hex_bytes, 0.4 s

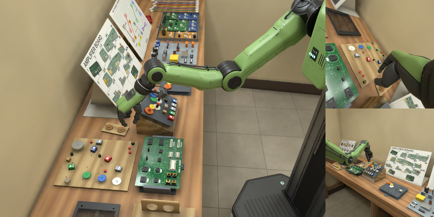R -137 773 848, -3 100 8, -92 0 -38, 10, tips 15 29 125, 15 65 126, 7 43 74, -10 40 66. Base. Camera 894, -1 64 77, 100 2 0

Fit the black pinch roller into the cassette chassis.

82A7F1B0B804800818E56800800800800800800800800800800800800800800800
